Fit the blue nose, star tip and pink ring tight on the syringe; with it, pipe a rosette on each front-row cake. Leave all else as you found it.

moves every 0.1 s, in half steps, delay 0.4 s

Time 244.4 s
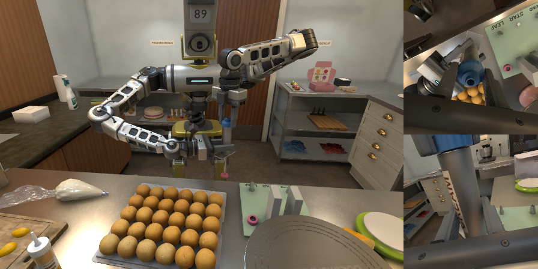C526 R523595421599500516516500401033e403575433 L518576420500600500565500424038e583513449

L500500500500602500500
L500500500500602500500
L500500500500602500500
L500500500500604500500e502516494
L500500500500604500500
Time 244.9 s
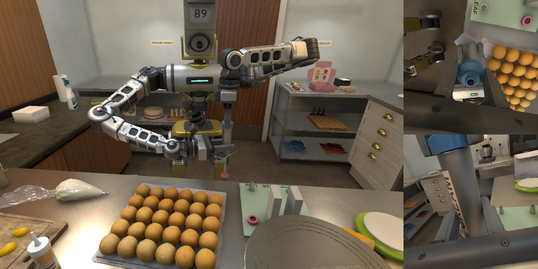C526 R523595421599500516516500401033e403575433 L518576420500600500484500401038e585519447

L500500500500600500500
L500500500500588500500
L500500500500574500500e500508496
L500500500500562500500
L500500500500550500500
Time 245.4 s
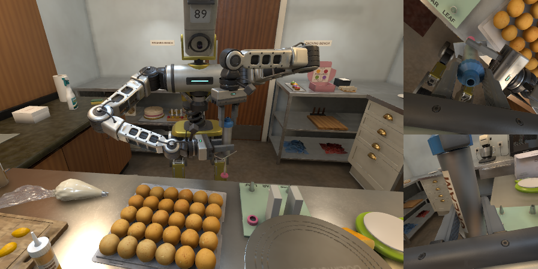C526 R523595421599500516516500401033e403575433 L518576420500600500406500466038e586524445

L500500500500542500500
L500500500500536500500
L500500500500530500500
L498500500500526500500
R500500502500494500500 L498500500500522500500
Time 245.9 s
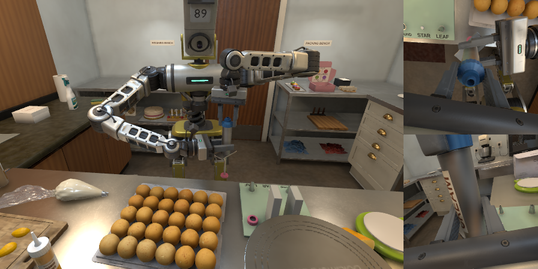C526 R523595421599500515515500401033e403575433 L518576420500600500404500530038e586528443

L500500502500518500500
R502498502498492500500 L500500502500512500500
hold
L500500500500506500500
hold
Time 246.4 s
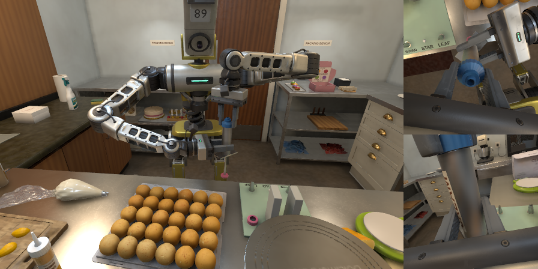C526 R523595421599500514514500401033e403575433 L518576420500600500413500550038e586529443

hold
L498500502500504500516
hold
R500500502
hold
R500500500502502500500 L506478500
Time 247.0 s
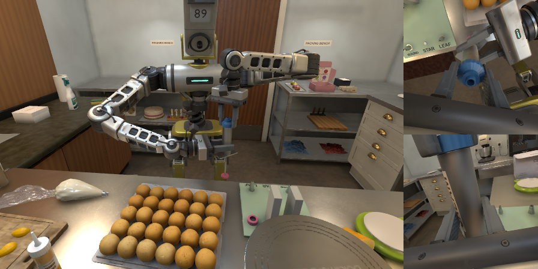C526 R523595421599500516516500401033e403575433 L518576420500600500416500554038e586529443

L516440501498498502500e513472519
R500500500500502500500 L538428503492492505500e533470537
L564444503485484509500e562488555
R500500500500502500500 L579482492485482511482e574514560
R500498500 L580526476487486507500
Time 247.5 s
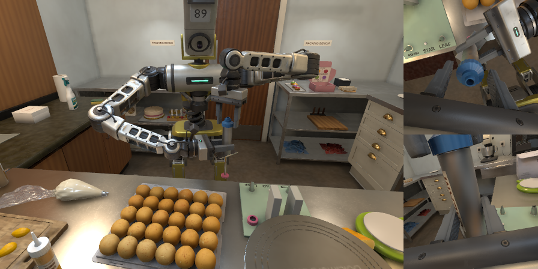C526 R523595421598500518518500402033e404574432 L518575420500600500417500556054e586529443

L571558465490488505500
L563568459490490503500
L559572458490490503500
L555576458492492503500
L553576458492492503500
